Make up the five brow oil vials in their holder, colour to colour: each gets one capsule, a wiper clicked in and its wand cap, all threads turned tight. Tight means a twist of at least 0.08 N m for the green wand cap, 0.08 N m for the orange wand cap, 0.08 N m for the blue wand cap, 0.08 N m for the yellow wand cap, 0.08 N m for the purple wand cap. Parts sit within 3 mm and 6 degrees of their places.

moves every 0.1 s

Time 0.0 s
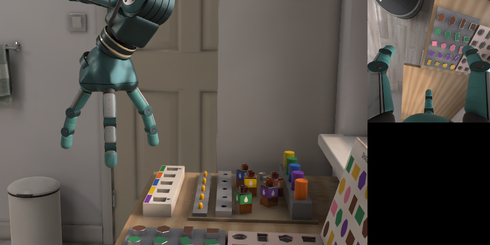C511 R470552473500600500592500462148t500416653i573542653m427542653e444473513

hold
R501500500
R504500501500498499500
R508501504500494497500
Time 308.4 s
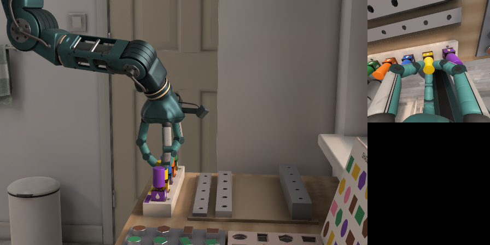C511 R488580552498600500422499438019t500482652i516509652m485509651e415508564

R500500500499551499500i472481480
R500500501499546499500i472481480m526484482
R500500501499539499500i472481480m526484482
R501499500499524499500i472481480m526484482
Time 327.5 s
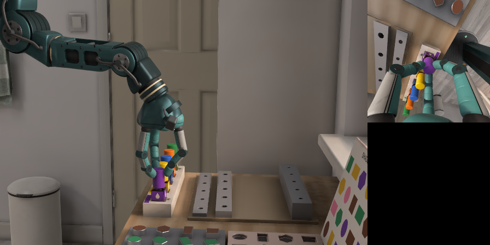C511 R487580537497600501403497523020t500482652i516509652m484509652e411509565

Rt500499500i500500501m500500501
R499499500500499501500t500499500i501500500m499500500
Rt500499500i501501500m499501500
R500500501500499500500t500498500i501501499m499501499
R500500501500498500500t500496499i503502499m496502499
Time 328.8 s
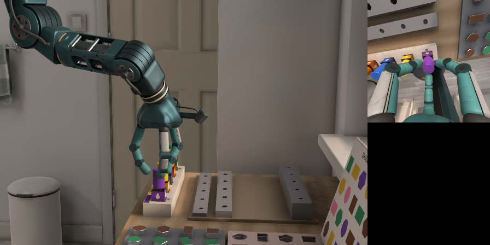C511 R487580538498600497436496423034t500475652i522513653m478513652e421505557

R500499500500448500500
R500499500500448501500
R500500500500448501500
R500500500501448501500
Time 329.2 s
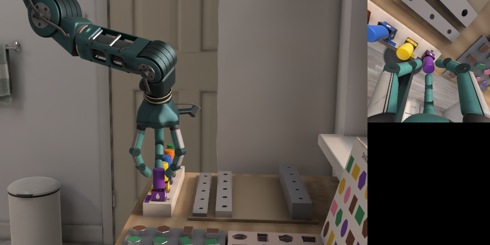C511 R487580538500600496510496401035t500474652i522513653m478513652e433499552

R500500500501448500500
R500499500500448500500
R500499500500448500500
R500499501500448500500
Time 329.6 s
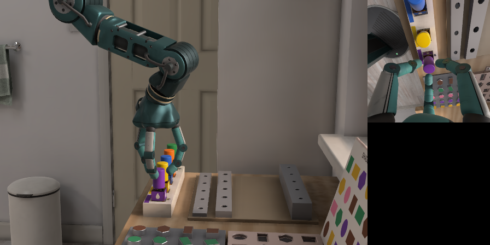C511 R487580537503600498577496436035t500474652i522513653m478513652e444492551

R500500501500448500500
R500500501500448501500
R500500500500448501500
R500500500500448500500
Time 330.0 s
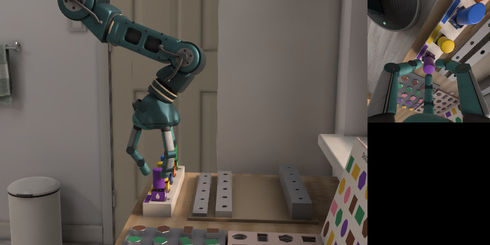C511 R487580538503600500600497500035t500474652i522513653m478513652e446492556

R500500500500448500500
R500500500500448500500
R500500500500448500500
R499500501500448499500
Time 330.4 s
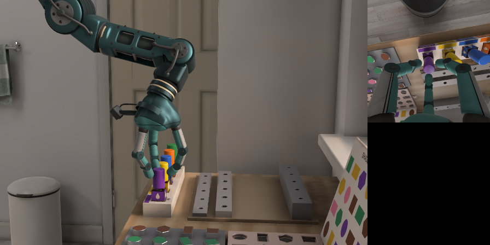C511 R487580537502600503563496577035t500474652i522513653m478513652e436499563

R499500501500448499500
R499500500500448500500
R500500500500448500500
R500501500500448499500
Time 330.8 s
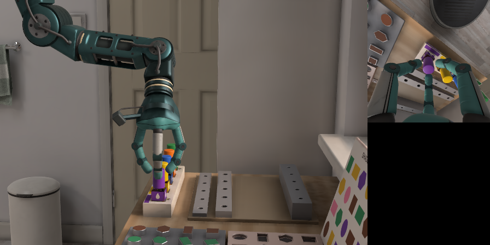C511 R487580538499600504490496599035t500474652i522513653m478513652e423506566

R500501500500449499500
R499500500500450500500
R499500500500454500500
R500500499500460499500
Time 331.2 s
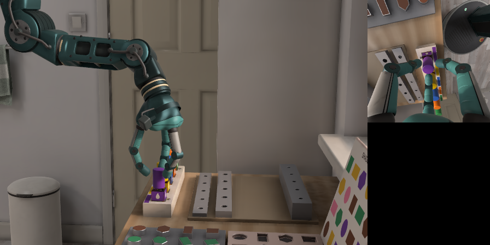C511 R487580538496600503431495572035t500474652i522513653m478513652e413509567

R501500499500473499500
R500500499499488499500
hold
R500500500500500500500
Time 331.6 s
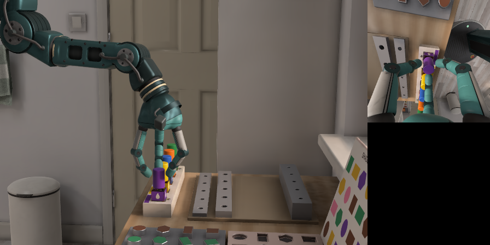C511 R487580537497600501411497546035t500474652i522513653m478513652e411509566

Ri499500500m501500500
Rt500504500i495497500m504497500
R499500500
Rt500504500i495497500m504497500
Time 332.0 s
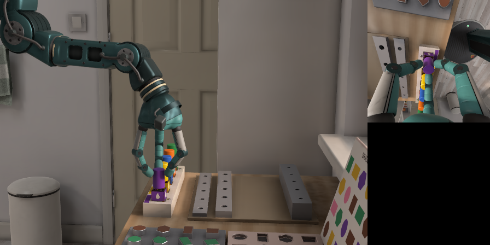C511 R487580537497600501411497546028t500477652i519511653m481511653e412509566

R500500500500501500500t500504500i495497500m505497500
R500500500t500504500i495497500
R500500501500501500500t500504501i499500500m501500500
R500500500500509500500t500505497i491495495m509495495
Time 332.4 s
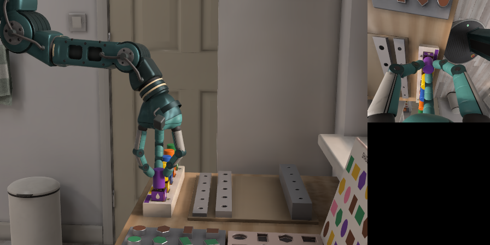C511 R487580538497600501413497549023t500480653i517510654m483510653e412509566

R500501500500523501500t500514492i480488487m520488487
R500501500500535501500t500522487i471483479m530483479
R500500500500544500500t500523488i471483479m530483479
R500500500500549500500t500522488
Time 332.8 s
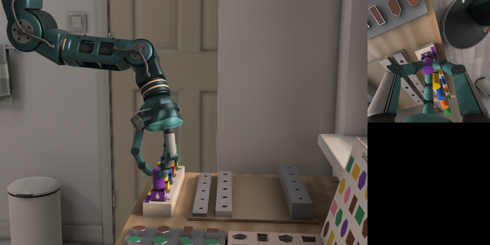C511 R486580538498600503452496587019t500481651i514508652m484509652e415508567

R501500500500552500500
R501500500499552500500
R501500500499552500500
R500500500500552500500
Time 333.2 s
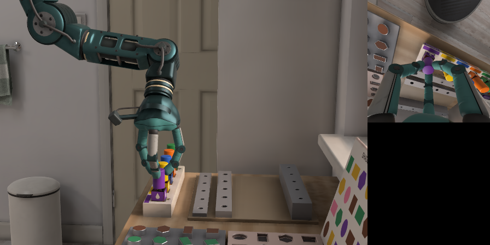C511 R487580538501600503527497596019t500481651i514508652m484509652e427504566

R500500500500553500500
R500500500500553500500
R500500500500552500500
R500500500501552500500
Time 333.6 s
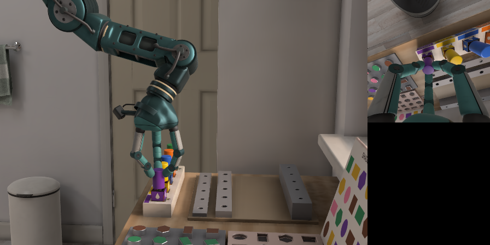C511 R487581538503600501587496549019t500481651i514508652m484509652e440497561

R500500500501552500500
R500500500500552501500
R500500500500553500500
R500500500501553500500
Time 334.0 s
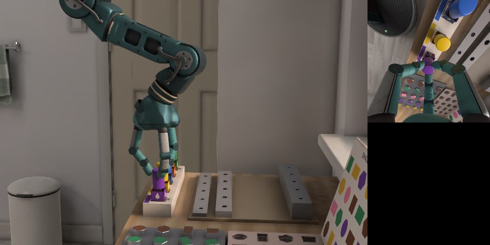C511 R487581538503600498596497472019t500481651i514508652m484509652e448490554

R500500500501553499500
R500500500500553499500
R499500500500552499500
R500500500500552499500
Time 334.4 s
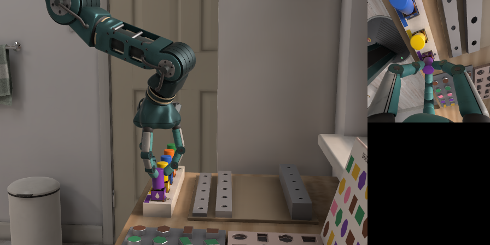C511 R486580538501600496549496413019t500481651i514508652m484509652e442493550

R500501500500553499500
R500501500500553499500
R501501500500553499500
R501500500500553499500
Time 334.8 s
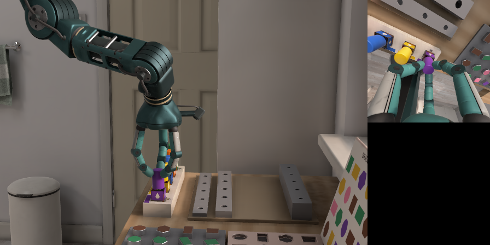C511 R487581538498600496473496404019t500481651i514508652m484509652e430501553

R500500500500553499500
R500500500499553499500
R500500500499553499500
R500500500499552499500
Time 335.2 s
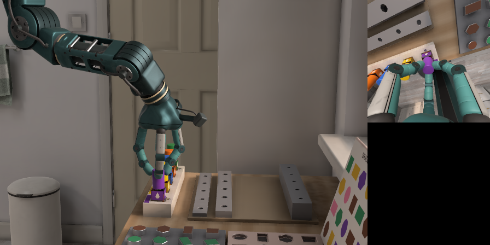C511 R487581538495600498418495443019t500481651i514508652m484509652e418507559

R500500500499552499500
R500500500499548499500
R500500500499542499500
R501500500499531498500
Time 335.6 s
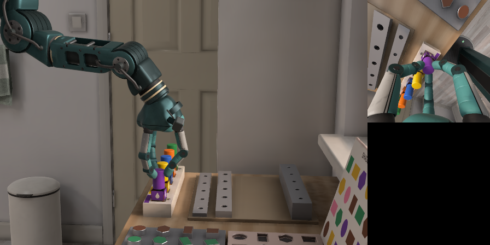C511 R487581538495600501401495514019t500481651i515508652m484509652e413509564

R501500500499516499500
R501500500499506499500
hold
hold
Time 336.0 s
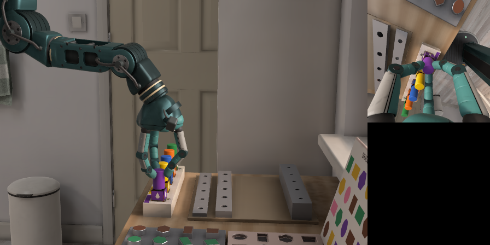C511 R487581538497600501403497522019t500481651i515508652m485509652e411509565

Rt500513494i483491491m517490491
R500500500t500501499i498499499m502499499
Rt500499500i501500500m499500500
Rt500499500i501501500m499501500
R500500500500501501500t500499500i501501500m499501500
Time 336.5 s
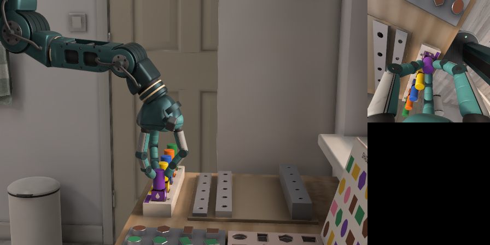C511 R487581538497600501403497523024t500479652i517510652m483510653e411509565

R500500500t500498500i502501500m499501500
R500500500500500500500t500491500i509505500m492505500
Rt500490500i509505500m491505500
Rt500494500
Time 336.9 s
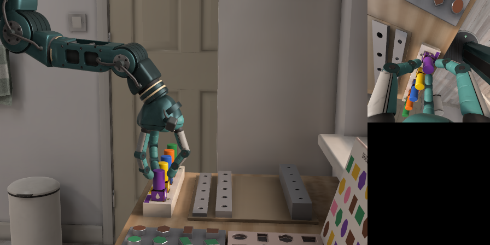C511 R487581538496600501403496523034t500473652i521512653m479512653e412509565

hold
hold
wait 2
R500499500
R500495500500494500500
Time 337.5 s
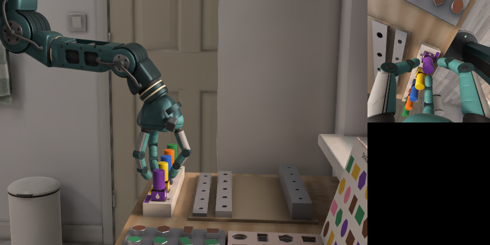C511 R487581538496600501403496523045t500469652i526515653m473515653e412509565

R500487500500482500500
R500478500500474500500
R500471500500474500500
R498467501500481500500
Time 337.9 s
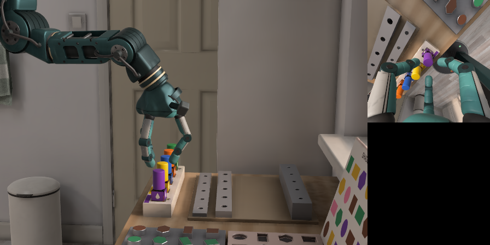C511 R487572538496600499400496491045t500470652i526515653m473515653e411509564

R494466502
R490468503
R488469504
R488472505
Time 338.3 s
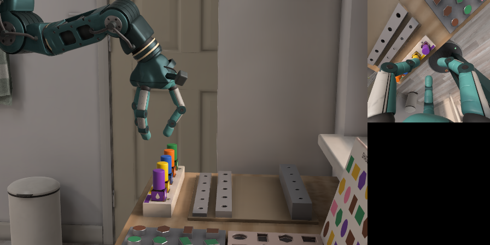C511 R483557539497600499401497484045t500470652i526515653m473515653e409509565

R490478504
R493486502
R497494501
hold
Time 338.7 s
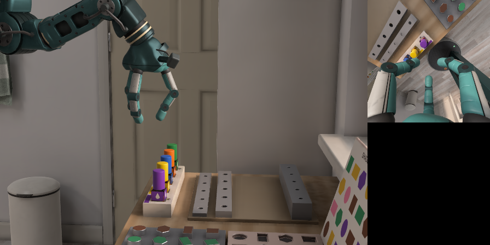C511 R480551540497600499401496484045t500470652i526515653m473515653e407510566

hold
hold
hold
hold
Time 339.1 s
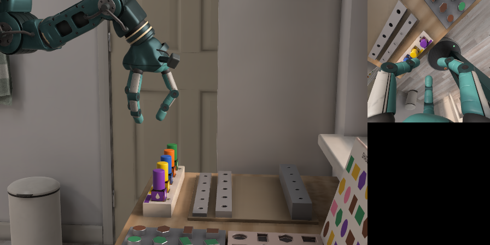C511 R480551540496600499401496484045t500470652i526515653m473515653e407510566

hold
hold
hold
hold
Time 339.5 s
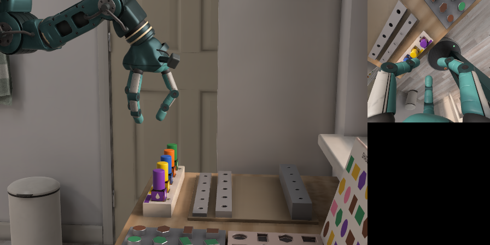C511 R480551540496600499401496484045t500470652i526515653m473515653e407510566

done
